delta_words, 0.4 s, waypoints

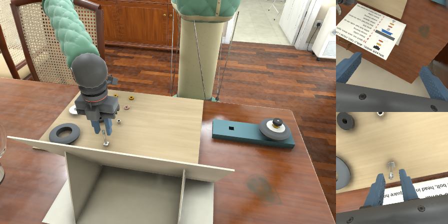R -195 498 509, 0 100 0, 98 0 -17, 28. L 232 66 465, -35 90 -27, 94 33 -12, 110. Camera 578, 1 64 77, 100 -1 0

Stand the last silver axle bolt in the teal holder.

R left 1 down 10 tipaway 0 L right 0
